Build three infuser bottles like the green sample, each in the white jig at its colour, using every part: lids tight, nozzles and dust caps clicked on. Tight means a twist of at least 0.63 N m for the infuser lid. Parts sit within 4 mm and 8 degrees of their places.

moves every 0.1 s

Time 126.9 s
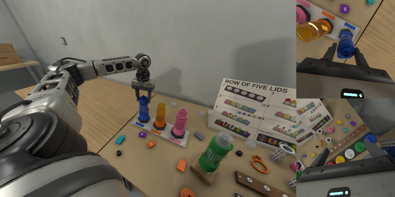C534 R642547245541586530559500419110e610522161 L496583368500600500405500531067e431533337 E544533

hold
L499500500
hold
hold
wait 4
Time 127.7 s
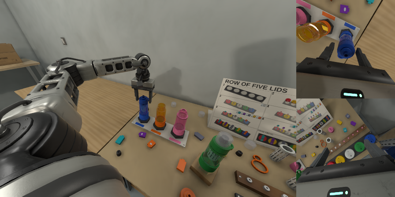C534 R642547245541586530559500419110e610522161 L496583368500600500405500532067e430533337 E544533

hold
hold
L499501500
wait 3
L500485501
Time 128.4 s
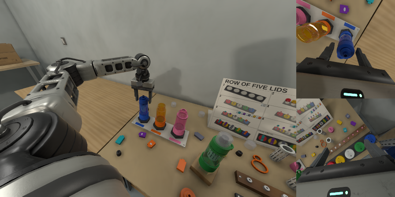C534 R642547245541586530559500419110e610522161 L495583368500600500405500532067e430533337 E544533

L500470502499498500500
L502466507495485501500
L502472515491470502477e520487508
L504484519488462501500e520489507
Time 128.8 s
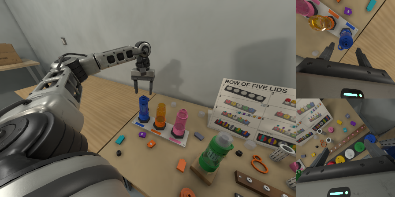C534 R642547245541586530559500419110e610522161 L496571371500600493400501510058e435530339 E544533

L504494520487459499500
L505500521487459497500
L506502522488459495500
L507505523489458493500
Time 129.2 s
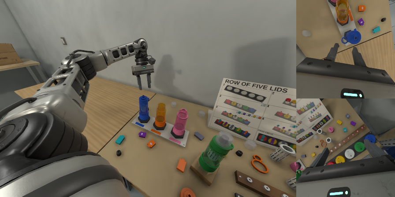C534 R642547245541586530559500419110e610522161 L498569381514596477414501449044e442529341 E544533

L507509523490458492500
L507521524492459490500
L507535524494462490500
L504547519496471492500
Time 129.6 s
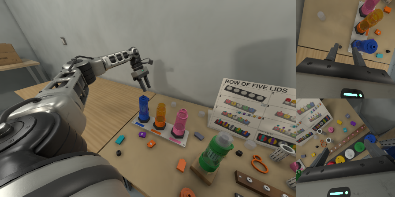C534 R642547245541586530559500419110e610522161 L501578391541589481459500409044e440534341 E544533

L503554512498482494500e492516498
L502558506500491497500e498513499
L500556502
L500546500
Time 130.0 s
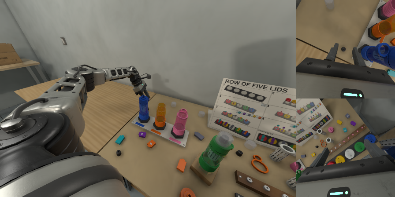C534 R642547245541586530559500419110e610522161 L502602395548587488476499403044e439540341 E544533

L500533499
L499517499
L500506500
hold
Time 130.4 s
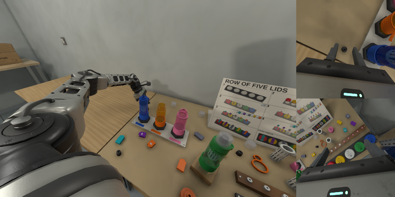C534 R642547245541586530559500419110e610522161 L502612394548587488476500403044e441544341 E544533

hold
hold
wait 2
L499508500
L499516500
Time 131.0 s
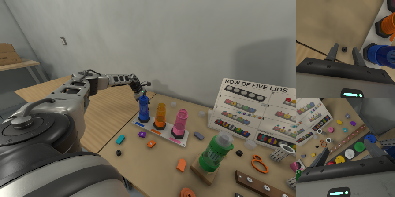C534 R642547245541586530559500419110e610522161 L502613395548587488476500403044e441544341 E544533

L499519500
L500516500
L500510499
hold
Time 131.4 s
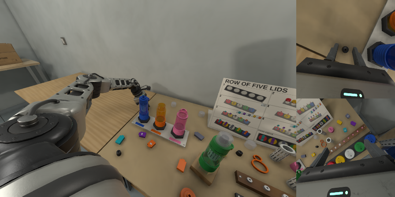C534 R642547245541586530559500419110e610522161 L502620394548587488475500403044e443547341 E544533

L499500500
hold
L500500500500500500460
L500500500500500500460
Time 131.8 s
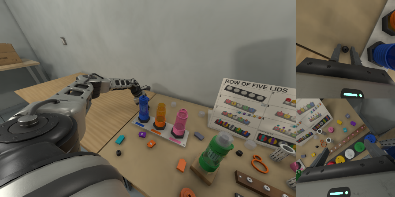C534 R642547245541586530559500419110e610522161 L502620394548587488476500403020e443547341 E544533

L500500500500500500470
hold
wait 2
L500484500
L500466500
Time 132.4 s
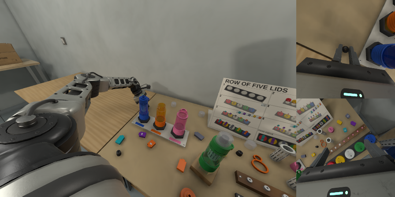C534 R642547245541586530559500419110e610522161 L501615394548587488476500403021e442546341 E544533

L500452500
L500444499
L500440497500502500500
L499440493500505500500
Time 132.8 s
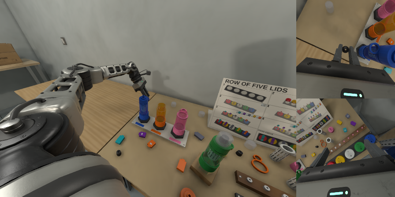C534 R642547245541586530559500419110e610522161 L501590393548587488474501404021e437538340 E544533

L497442485499509500500
L496446476499515500500e494483496
L493456463500524500500
L491469454500530500500
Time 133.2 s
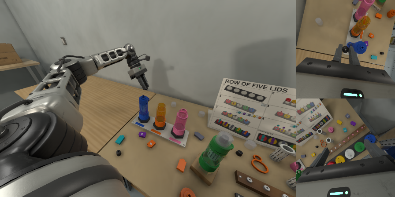C534 R642547245541586530559500419110e610522161 L499569381543587475448501414021e433532338 E544533

L492489460499525500500
L495505473499517500500
L498508486499510500500
hold
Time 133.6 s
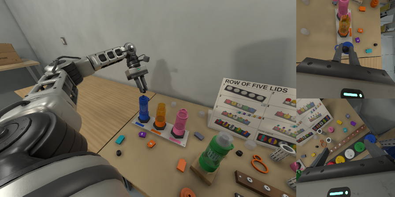C534 R642547245541586530559500419110e610522161 L497569371536587466431500428021e430533336 E544533

L500500499
hold
hold
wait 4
L499502495
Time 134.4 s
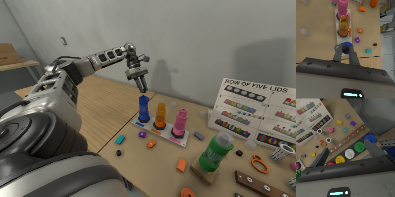C534 R642547245541586530559500419110e610522161 L497569370536587465430500428021e430533336 E544533

L498504490
L498506492
L499508497
L500509500
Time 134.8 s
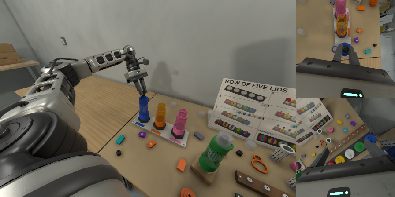C534 R642547245541586530559500419110e610522161 L496572368536587465430500428021e427534335 E544533

L500510500
L500510500
L500511500
L500513501
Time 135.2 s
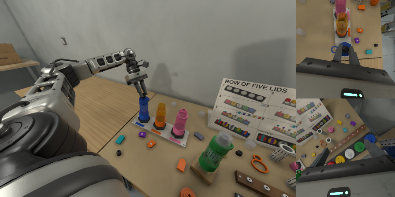C534 R642547245541586530559500419110e610522161 L497574368537586466430501428021e427534335 E544533

L500515501
L500512500
L500510500
L500503501
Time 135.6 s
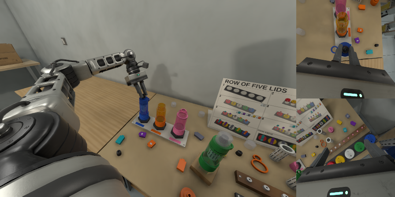C534 R642547245541586530559500419110e610522161 L496575368537586465430501428021e427535335 E544533

L500495501
L500493500
hold
hold
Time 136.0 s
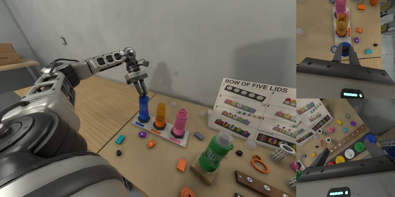C534 R642547245541586530559500419110e610522161 L496573368536587465430500428021e427534335 E544533

hold
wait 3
L500503500
L500505500
hold
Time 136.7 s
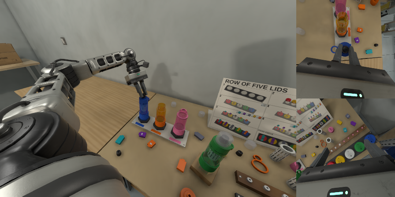C534 R642547245541586530559500419110e610522161 L496574368536587465431500428021e427534335 E544533

L500501500500500500518
hold
hold
hold
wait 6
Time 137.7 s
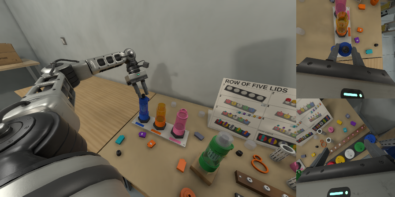C534 R642547245541586530559500419110e610522161 L496575368536587465431500428039e427534335 E544533

L503488500500492500500
L507476501500483500500
L511473501500470500500
L515476502500459500500
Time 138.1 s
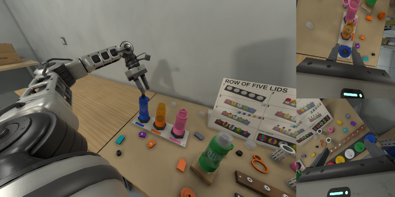C534 R642547245541586530559500419110e610522161 L500565368545587480459500409039e424534333 E544533

L515478503500454500500
L515478503500452500500
L514478503499452500500
L513477503499453499500
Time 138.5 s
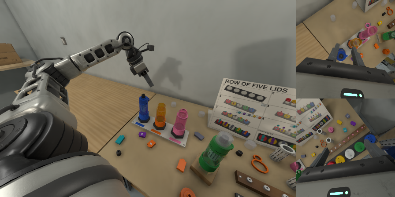C534 R642547245541586530559500419110e610522161 L506556370547587514529500404039e420533330 E544533

L513478503500453499500e512488507
L511479502500455500500
L508482501500463500500
L505488501500472500500
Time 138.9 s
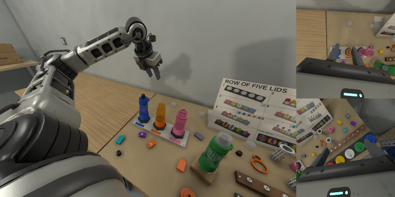C534 R642547245541586530559500419110e610522161 L511547370531587539578500437039e427528335 E544533

L503494501500484499500
L501498500
hold
hold
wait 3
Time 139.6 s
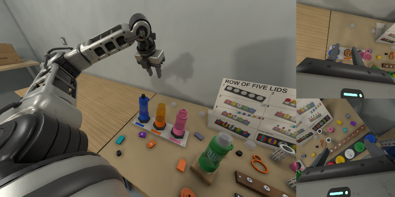C534 R642547245541586530559500419110e610522161 L511546370528586542583500445039e430527336 E544533

B497500496
B489500484
B478501468
R499499497 L500499498 B468501452
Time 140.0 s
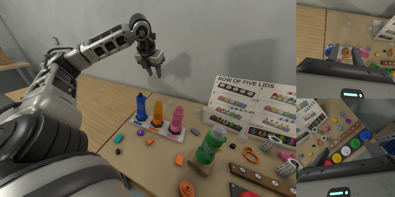C534 R642547245540587529559500419110e612522164 L511547370528586542583500445039e429527336 E544533

R499499497 B460502441
L501499499 B456502436
B456503435
R500500500 B459503439
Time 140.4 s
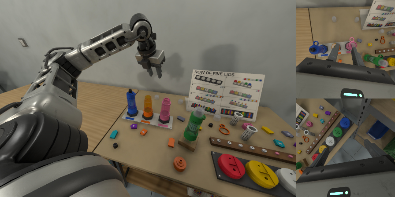C534 R642547244541586530559500419110e613523165 L512546370528586542583500445039e430527336 E544533

B465502448
R500500501 B474501461
L500501501 B485500477
R500501503 B498500490
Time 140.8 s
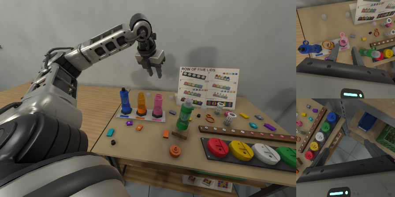C534 R642547244541586530559500419110e610523161 L512546370528586542583500445039e431527336 E544533

L499501502 B513500491
R501501503 B528500482
R502501501 L502501501 B541499471
L503501501 B550498463
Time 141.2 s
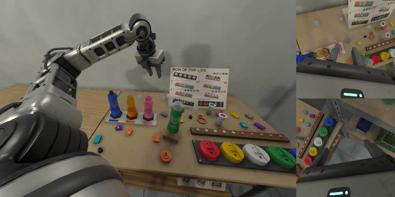C534 R642547244541586530559500419110e609522160 L511546370528586542583500445039e427527333 E544533

B555498459
B555498459
B549498464
R500500499 B539499471
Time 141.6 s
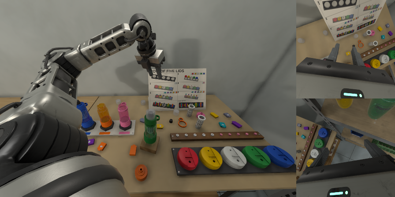C534 R642547244540587530559500419110e609522160 L511547370528587542583500445039e427527333 E544533

L499499498500500500500 B526499480
B511500491
R499499500 L498499499 B501500503
B498500513
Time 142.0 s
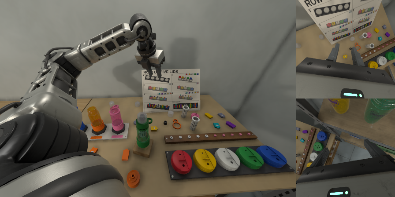C534 R642547245541586530559500419110e610522160 L511546370528587542583500445039e431527337 E544533

B499500521
L500500501 B500500529
R500500501 L499500500 B501500538
B501500546
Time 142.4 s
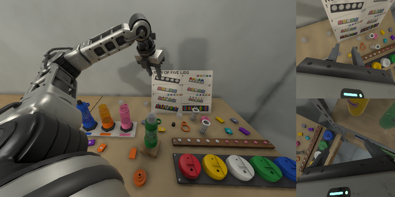C534 R642547245541586530559500419110e609522159 L511546370528586542583500445039e432527337 E544533

R499500501 B501500553
B500500560
L499500500 B500500566
R500500501 B500500570
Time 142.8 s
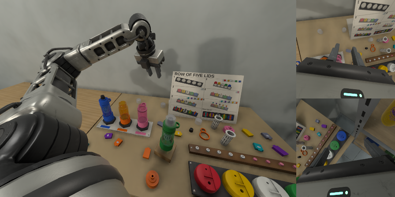C534 R642547245541587530559500419110e609522158 L511546370528586542583500445039e433527338 E544533

R500500501 B500500574
B500500577
L499500500 B500500580
B500500581
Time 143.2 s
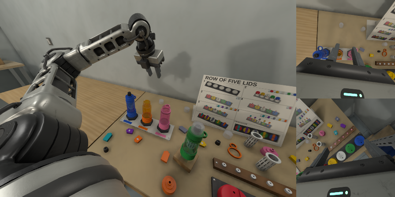C534 R642547245541587529559500419110e608522158 L510546370528586542583500445039e433527338 E544533

B500500581
B500500579
B500500577
B500500574
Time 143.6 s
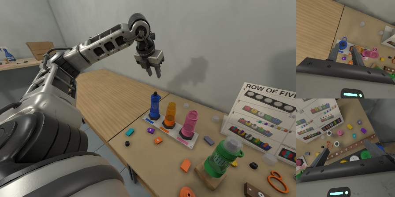C534 R642547245541587529559500419110e608522158 L510546370528586542583500445039e433527338 E544533

B500500570
B500500565
B500500560
L501500500 B500500553
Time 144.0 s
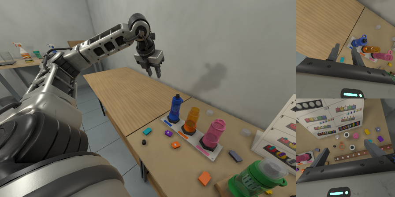C534 R642547245541587529559500419110e609522159 L511546370528586542583500445039e432527337 E544533

B500500546
R500500499 B500500538
B500500529
L501500500 B500500521
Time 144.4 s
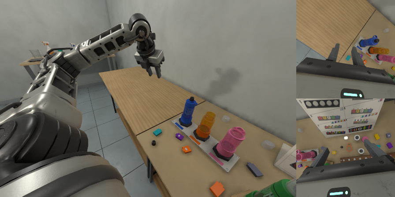C534 R642547245541587529559500419110e610522160 L511546370528586542583500445039e431527336 E544533

R501500499 B500500512
L501500500
R500500499
R500500499
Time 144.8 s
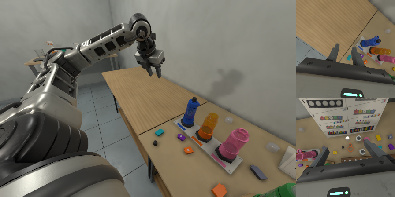C534 R642547245541586530559500419110e610522161 L511546370528587542583500445039e430527336 E544533

hold
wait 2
E487502
E460505
E426510
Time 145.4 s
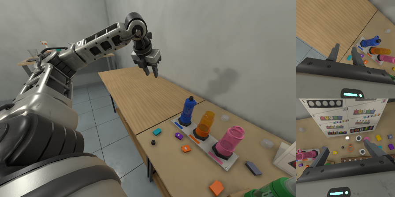C534 R641547252539586532563500423110e614522167 L503546371526587543586500449039e425527332 E541534

E396514
E377517
E372517
E383516
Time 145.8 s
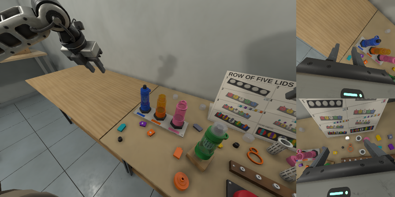C538 R615546315520586546592500461110e631521226 L438545355502587550600500496039e386525284 E513538

E409512
E444507
hold
hold
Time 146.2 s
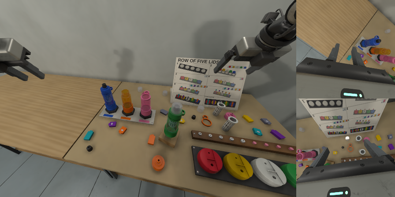C540 R583545345504586550600500492110e626520266 L402544329487587548596500527039e376525245 E495540

hold
hold
hold
hold
R506513495495498500460
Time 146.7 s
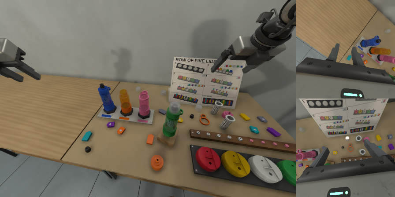C540 R582546346504587549600500494107e626520268 L401544328486587548596500528039e376525244 E495540

R514528490490497501460
R520541485486496501471
R524548482483495501500
R525551481482494500500
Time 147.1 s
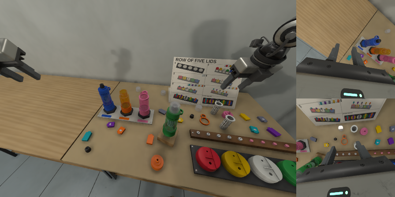C540 R592564339500596529600500500063e628526264 L401544328486587548596500528039e375525244 E495540

R525551481482494500500
R524551481483494499500
R522549483484495499500
R516540488488497499500
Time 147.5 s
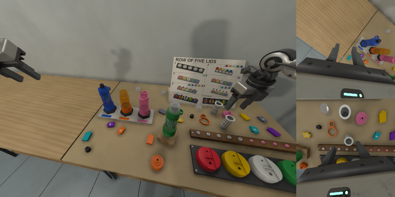C540 R602586332499600504600500509063e629531262 L401544328486587548596500528039e375525244 E495540

R509529493493498499500
R504515497
R501504499
R500500500
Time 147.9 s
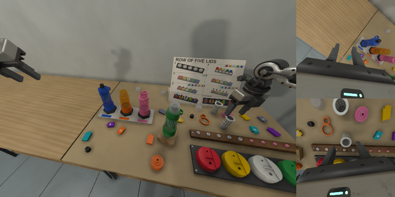C540 R603592330500600500600500510063e629532263 L401544328486587548596500528039e375525244 E495540

hold
hold
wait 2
R500508500
R501516500e499499501
